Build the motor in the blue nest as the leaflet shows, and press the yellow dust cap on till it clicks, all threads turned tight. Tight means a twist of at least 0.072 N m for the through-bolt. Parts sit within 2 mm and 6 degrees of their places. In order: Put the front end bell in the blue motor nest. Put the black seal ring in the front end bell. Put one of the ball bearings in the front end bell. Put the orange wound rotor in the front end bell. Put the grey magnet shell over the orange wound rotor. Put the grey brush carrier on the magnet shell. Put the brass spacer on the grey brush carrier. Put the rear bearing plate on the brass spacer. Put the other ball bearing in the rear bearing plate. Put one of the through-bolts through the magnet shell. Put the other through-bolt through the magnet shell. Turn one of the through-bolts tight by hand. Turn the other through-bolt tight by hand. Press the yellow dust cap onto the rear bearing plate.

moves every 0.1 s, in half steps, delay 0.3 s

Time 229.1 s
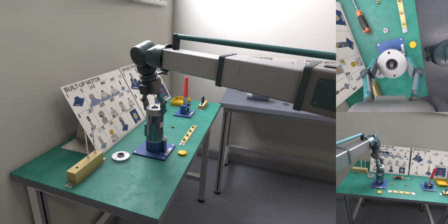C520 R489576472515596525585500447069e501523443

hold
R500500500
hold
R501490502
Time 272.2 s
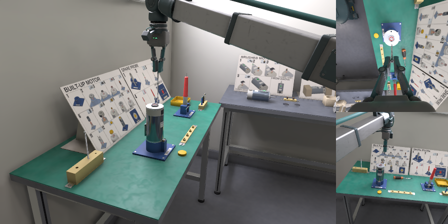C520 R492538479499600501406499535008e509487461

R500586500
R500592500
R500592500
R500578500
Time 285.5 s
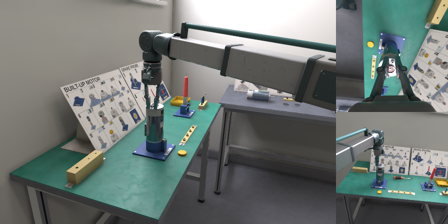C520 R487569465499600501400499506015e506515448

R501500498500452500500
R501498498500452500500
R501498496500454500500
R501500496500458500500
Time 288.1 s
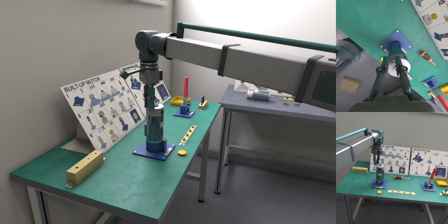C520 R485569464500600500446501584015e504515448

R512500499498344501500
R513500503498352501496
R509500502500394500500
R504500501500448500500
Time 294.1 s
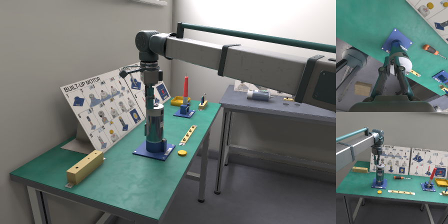C520 R485569465500600499468501595008e503515449

R511500495500344500500
R512500497500344500500
R512500499500342500500
R511500501500352500496
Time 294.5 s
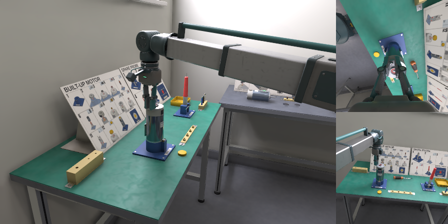C520 R485569464500600500412500548012e504515448

R509500502500394500500
R504500501500450500500
R498500499500526500500
R493500498500588500500
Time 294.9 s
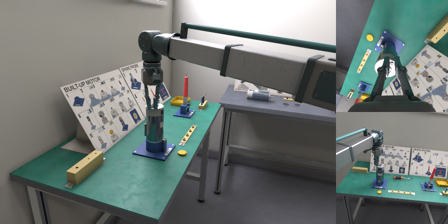C520 R487569463500600500406500465012e506515447

R489500497500630500500
R487500499500648500497
R486500502500654500500
R487500505501656502500
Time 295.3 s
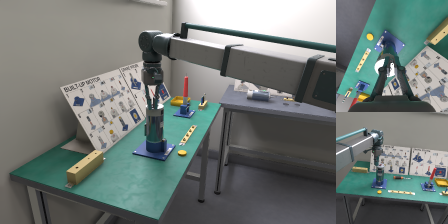C520 R487569463500600500402500479009e506515447

R487500507501658502500
R490500509501642502504
R495500503500558500500
R499500498500462500500
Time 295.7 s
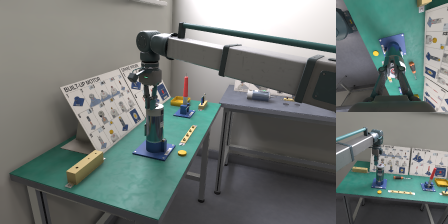C520 R485569464500600500421500561008e504515448

R504500493500390500500
R511500493500358500500
R511500495500348500500
R514500496500344500500
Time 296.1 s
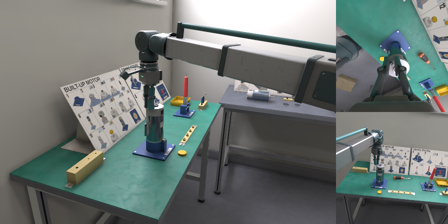C520 R484569464500600500439500579012e503515448

R512500499500342500500
R513500501500350500496
R509500502500394500500
R504500501500450500500
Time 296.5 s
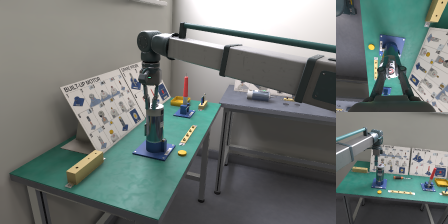C520 R486569463500600500400500506012e505515447

R498500499500526500500
R491500498500590500500
R489500499500630500497
R488500501500648500500
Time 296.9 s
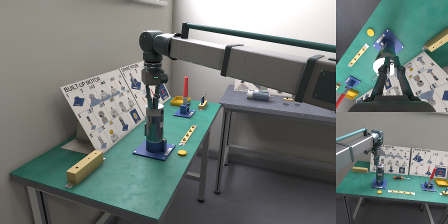C520 R488569463500600500412500453009e507515447

R486500504500654500500
R487500505500656500500
R487500507501658502500
R490500509501642502504
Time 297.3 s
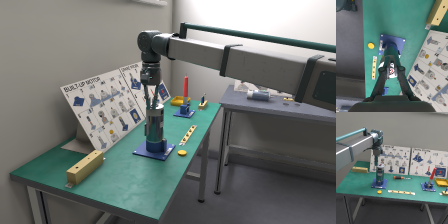C520 R486569463500600500402500521008e505515447

R495500503501558502500
R499500498500462500500
R507500494500390500500
R511500493500358500500
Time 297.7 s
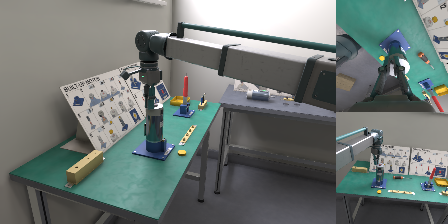C520 R485569464500600500451500587010e504515448

R511500495500348500500
R512500497500344500500
R512500499500342500500
R513500501500350500495
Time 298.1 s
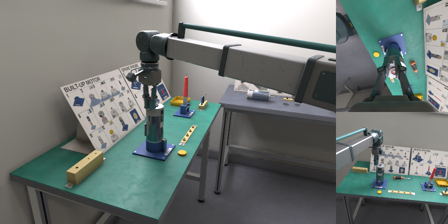C520 R485569464500600500412500548012e504515447

R509500502500394500500
R504500501500450500500
R498500499500526500500
R493500498500588500500
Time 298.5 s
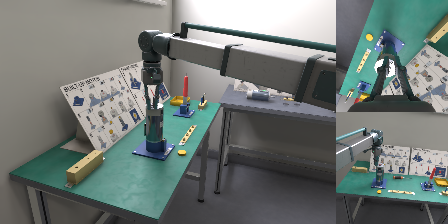C520 R487569463500600500407500464012e506515447

R489500499500630500500
R487500499500648500500
R486500504500654500500
R487500505500656500500
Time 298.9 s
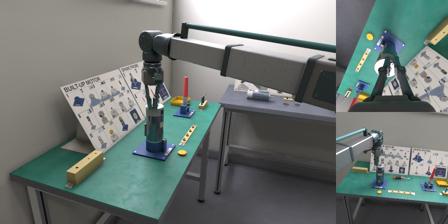C520 R487569463500600500401500489009e506515447

R487500507500658500500
R490500509501642502504
R495500503501558502500
R499500498501462502500
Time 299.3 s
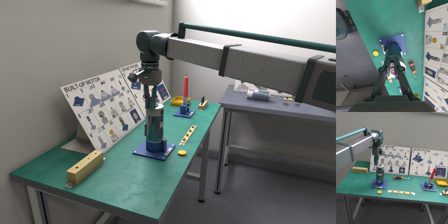C520 R485569464501600500421500561009e504515447

R505500495501390502500
R509500494500358500500
R511500495500348500500
R512500497500344500500
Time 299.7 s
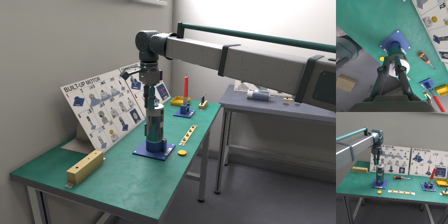C520 R485569464500600500439500579013e504515448

R512500499500342500500
R513500501500350500495
R509500502500394500500
R504500501500450500500
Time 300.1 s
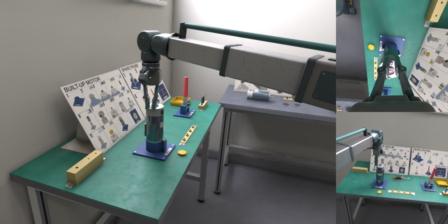C520 R487569463500600500400500494013e506515447

R498500499500526500500
R493500498500590500500
R489500499500630500500
R487500499500648500500
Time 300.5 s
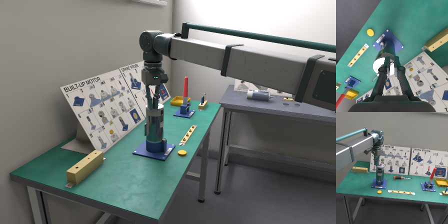C520 R488569464499600500410500456009e507515447

R486500502500654500500
R487500505500656500500
R487500507500658500500
R490500509501650502500
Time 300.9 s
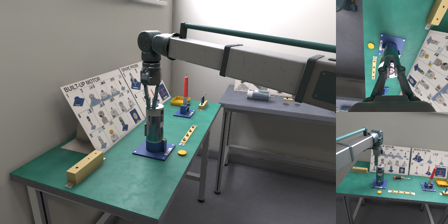C520 R486569463500600500402500521009e506515447

R494500508501608502500
hold
hold
R496500501500506500500
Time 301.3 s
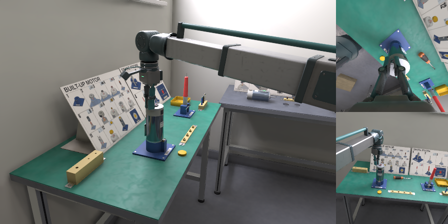C520 R485569465500600500459500591009e504515448

hold
hold
hold
R499500496501450502504
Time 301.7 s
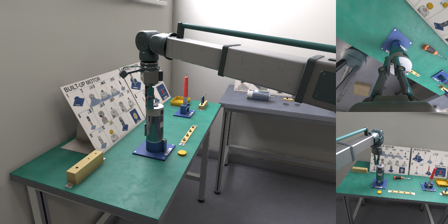C520 R485569465500600500468500595009e504515449

R502500493501400502500
R504500493501362502500
R509500494500348500500
R511500495500344500500
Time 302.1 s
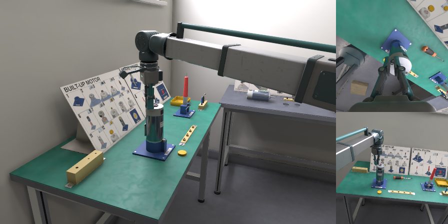C520 R485569464500600500449500586012e504515448

R514500496500344500500
R512500499500342500500
R513500501500350500495
R509500502500392500500
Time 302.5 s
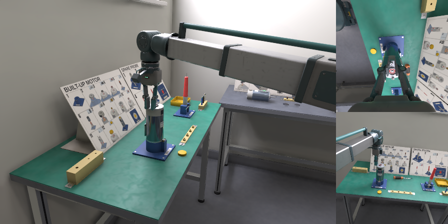C520 R486569463500600500404499528013e505515447

R504500501500450500500
R498500499500528500500
R491500498500590500500
R487500499500630500500
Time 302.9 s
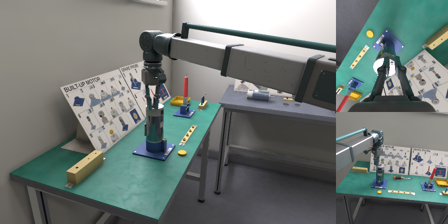C520 R488569464499600500412499453009e507515447

R485500500500648500500
R486500504500654500500
R487500505500656500500
R487500507500656500500
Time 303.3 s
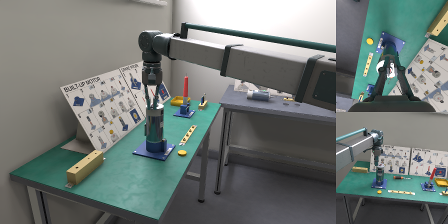C520 R486569463500600500401500511009e506515447

R490500509501640502504
R495500503501558502500
R499500498501464502500
R505500495500390500500
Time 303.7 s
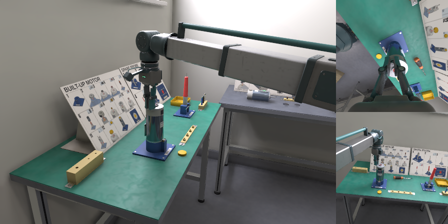C520 R485569464500600500436500577009e504515448

R509500494500358500500
R511500495500346500500
R512500497500344500500
R512500499500344500500
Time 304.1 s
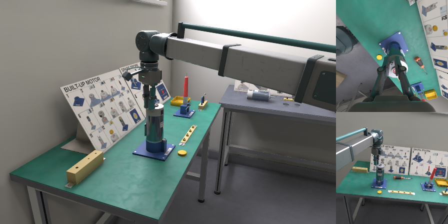C520 R485569464500600500424500565013e504515448

R513500501500352500495
R509500502500394500500
R504500501500450500500
R498500499500526500500
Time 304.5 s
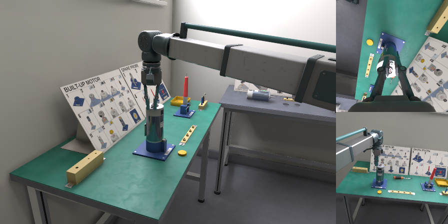C520 R487569463500600500401500484013e506515447

R491500498500588500500
R489500499500630500500
R485500500500648500500
R486500504500654500500
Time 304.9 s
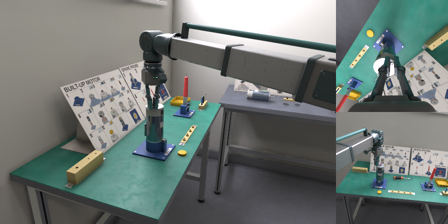C520 R488569463499600500407499462009e507515447

R487500505500656500500
R487500507501658502500
R490500509501642502504
R495500503501558502500
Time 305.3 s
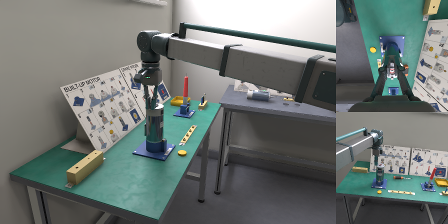C520 R486569464500600500415500552009e504515447

R499500498501462502500
R505500495500390500500
R511500493500358500500
R511500495500348500500
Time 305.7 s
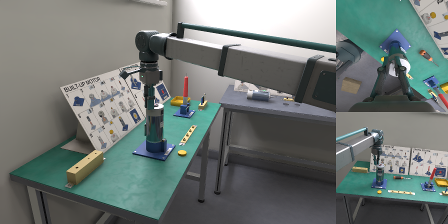C520 R484569464500600500450500587013e504515448

R512500497500344500500
R512500499500342500500
R513500501500350500495
R509500502500394500500
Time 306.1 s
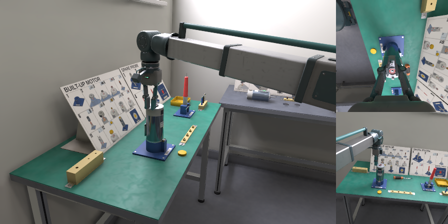C520 R486569463499600500401499517013e505515447

R504500501500450500500
R498500499500526500500
R491500498500588500500
R489500499500630500500
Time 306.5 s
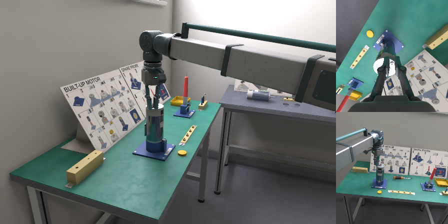C520 R488569464499600500411499455010e507515447

R487500499500648500500
R486500502500654500500
R487500505500656500500
R487500507500658500500
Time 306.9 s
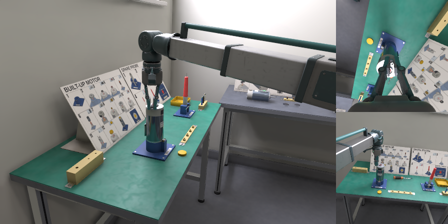C520 R486569463500600500401500510009e506515447

R490500509501642502504
R495500503501558502500
R499500498501462502500
R505500495500390500500
